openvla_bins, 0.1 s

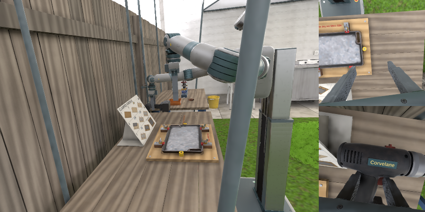R -51 16 1731, 8 96 27, 19 -28 94, 50. L 82 -50 950, 8 96 27, -9 27 -96, 82. Base. Camera 1372, -8 -96 -27

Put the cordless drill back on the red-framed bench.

127 129 128 128 128 128 81 127 128 128 128 128 128 164 128 128 128
